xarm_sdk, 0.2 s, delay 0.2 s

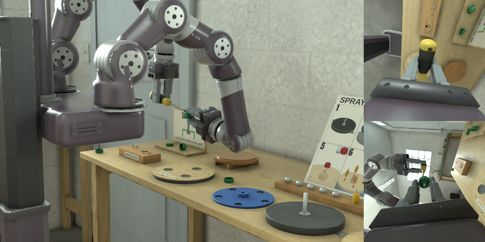R 418 -2 201, 0 98 18, 26 17 -95, 29. L 414 164 236, -1 11 -99, 100 0 -1, 33. Base. Camera -526 -1237 447, 58 80 -17, 81 -59 1
right.set_servo_cartesian([417.5, -1.6, 200.6, -79.5, -14.8, -2.4])
right.set_gripper_position(262)
left.set_servo_cartesian([414.3, 164.5, 236.4, -179.4, -6.1, 90.1])
left.set_gripper_position(297)
base.move(0.0, 0.0, 0.0)

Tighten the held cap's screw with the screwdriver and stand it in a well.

right.set_servo_cartesian([417.4, -1.8, 201.0, -61.4, -68.5, -26.6])
right.set_gripper_position(173)
left.set_servo_cartesian([414.7, 163.6, 232.7, -179.4, -6.1, 90.1])
left.set_gripper_position(0)
